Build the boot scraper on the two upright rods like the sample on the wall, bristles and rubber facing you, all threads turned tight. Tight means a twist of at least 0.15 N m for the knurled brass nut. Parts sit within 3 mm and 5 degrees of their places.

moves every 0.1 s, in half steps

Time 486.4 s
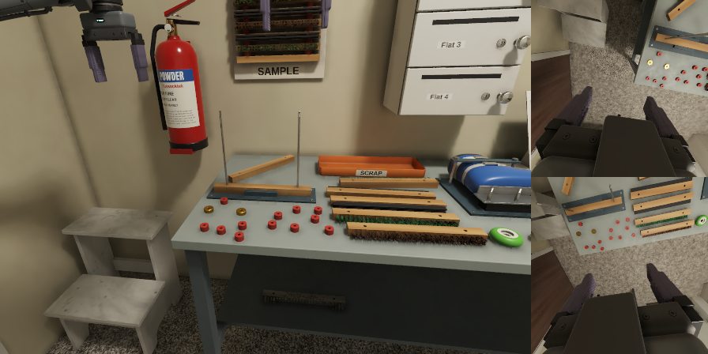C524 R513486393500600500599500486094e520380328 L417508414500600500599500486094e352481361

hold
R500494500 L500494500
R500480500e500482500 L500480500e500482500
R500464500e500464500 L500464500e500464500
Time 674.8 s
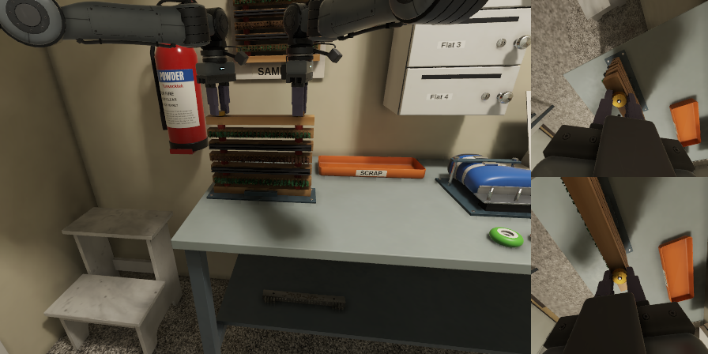C524 R521534436500600500543500590026e554476352 L466534443500600500576500566026e396478391

R500500500500606500500 L501500497500608500500
R500500500500606500500 L501500497500606500500
R500500500500608500500 L501500497498606501500
R500500500500606500500 L499500498498606501500
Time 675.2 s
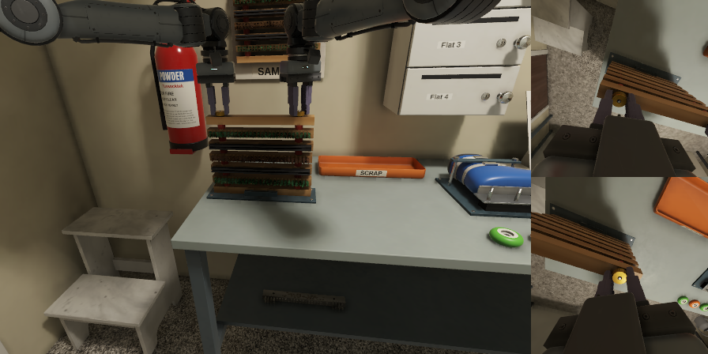C524 R521534436500600500595500531026e559476353 L466534443500600501600500490026e397477386

R500500500500606500500 L499500498498608501500
R500500500500608500500 L499500498498608501500
R500500500500606500500 L499500498498606501500
R500500500500606500500 L499500498500606500500
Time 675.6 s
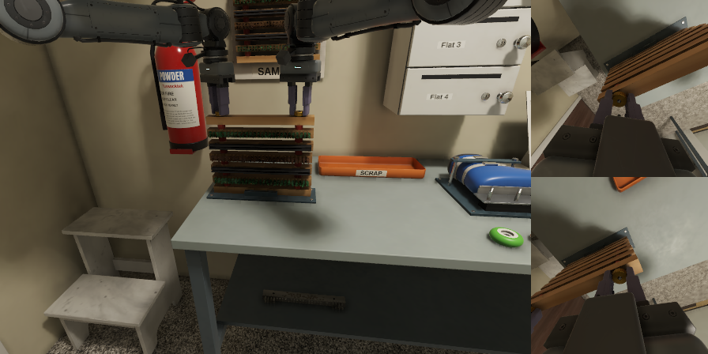C524 R521534436500600500588500452026e563476357 L466534443500600500561500421026e401477381

R500500500500606500500 L497500499500606500500
R500500500500606500500 L497500499500606500500
R500500500500606500500 L497500499499606503500
R500500500500606500500 L497500499499606503500
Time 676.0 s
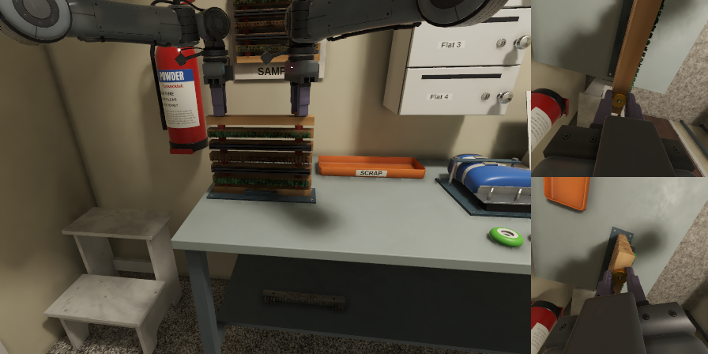C524 R521534436500600500526500403026e567477361 L466534443500600500484500401026e405477377

R500500500500606500500 L497500499500606500500
R500500500500606500500 L497500499500606500500
R500500500499608498500 L498500501500608500500
R500500500499606498500 L500500500500608500500
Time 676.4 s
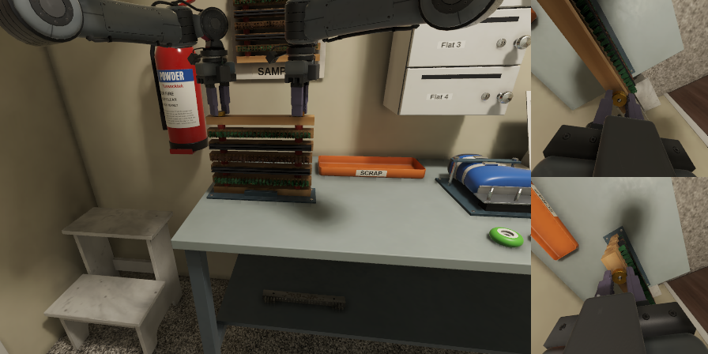C524 R521534436500600500448500415026e571477367 L466534443500600500418500443026e411478374

R500500500500608500500 L499502498500608500500
R498500501500608500500 L499502498500608500500
R500500500500604500500 L499500498500604500500
R500500500500570500500e512498528 L498500501500570500500
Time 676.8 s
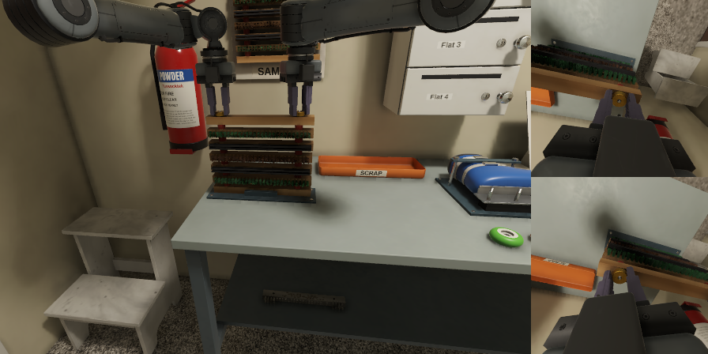C524 R521534435500600500403500475027e573477373 L466534443500600500401500517027e418478373

R500500500500530500500 L498500501500528500500
hold
hold
R501500502500500500519 L500500500501500502519
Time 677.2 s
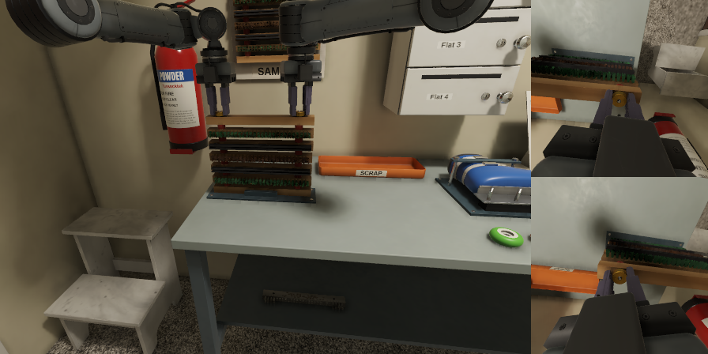C524 R521534435500600500402499481026e574477375 L466534443500600500403500522026e419478373

hold
hold
hold
hold
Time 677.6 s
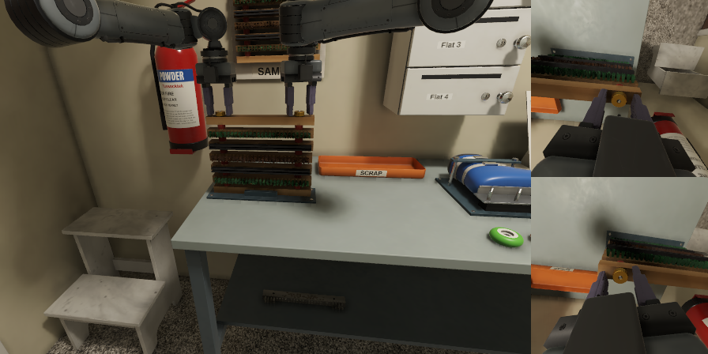C524 R521534436500600500402500481045e574477375 L466534443500600500403500522045e418478373

hold
R499494498500498500500 L500494500500498500500
R499476498500492500500 L497476499500492500500
R503468489500484500500 L494468490500486500500
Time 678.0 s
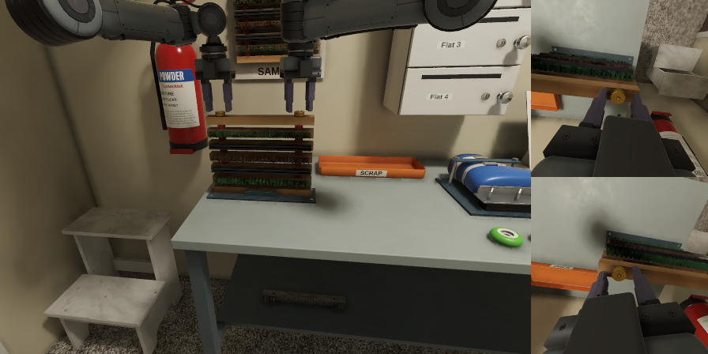C524 R521530435500600500403500477045e576476377 L466530443500600500402500518045e420478372

R511476468500476500500 L486476469500476500500
R514490438500466500500 L469490446500466500500
R520500413500456500500 L455500422500458500500
R524504401500452500500 L450504411500452500500
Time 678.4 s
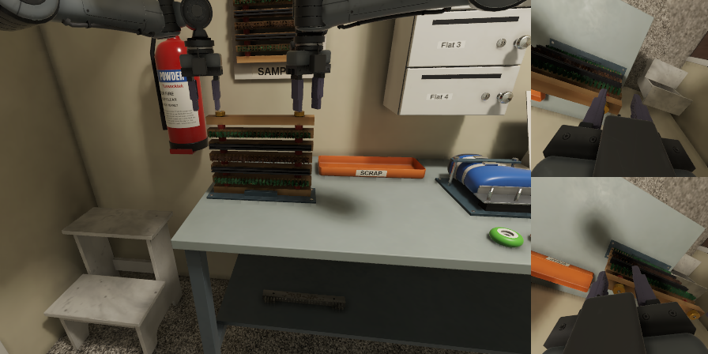C524 R525529420500600500413500451045e585471370 L458529429500600501400500491045e411473362

R524506401500452500500 L450506411500452500500
R521506415500458500500 L456506424500458500500
R516506438500472500500 L468506444499470498500
R511506465500484500500 L483506468499482498500
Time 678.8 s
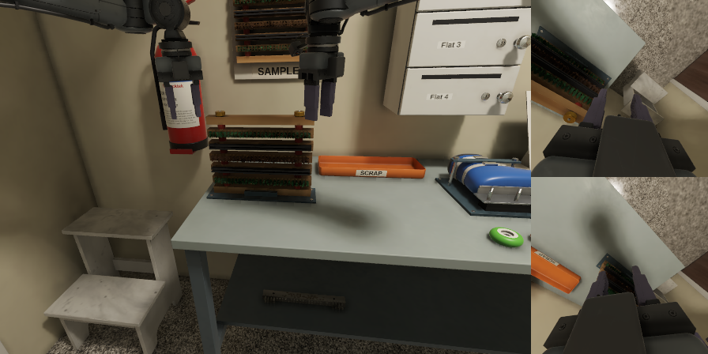C524 R528530404500600500429500429045e591463355 L450530415500600501407500464045e383463363

R507504484 L492506486
L499502498
hold
hold
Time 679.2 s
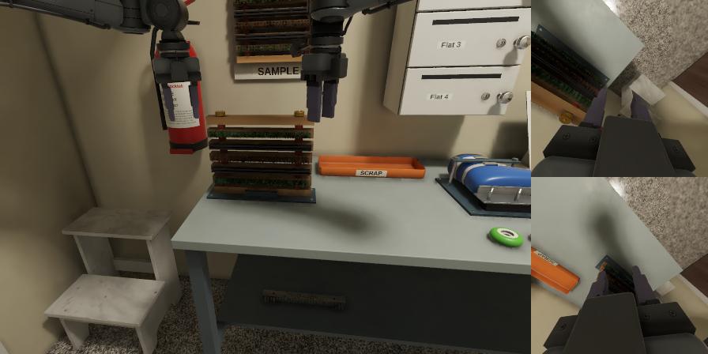C524 R529530403500600500430500428045e590462351 L450530414500600500407501463045e380462365

hold
hold
hold
hold
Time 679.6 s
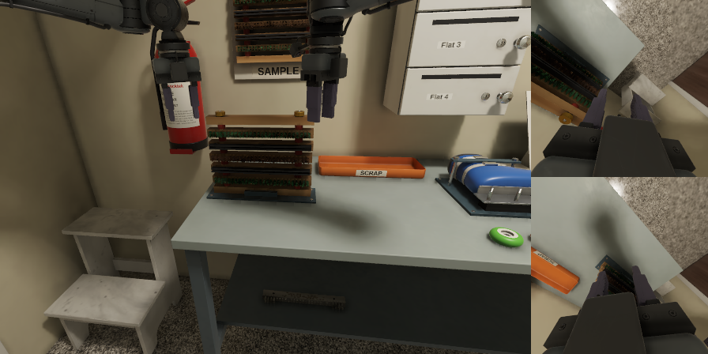C524 R529530403500600500430500428045e590462351 L449530414500600500407500463045e380462365

hold
hold
hold
hold
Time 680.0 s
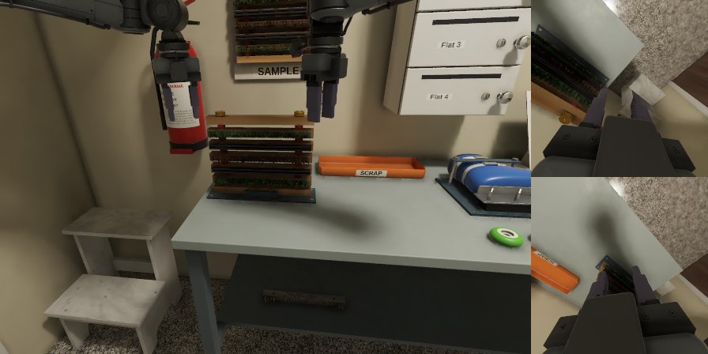C524 R529530403500600500430500428045e590462351 L449530414500600500407500463045e380462365

done
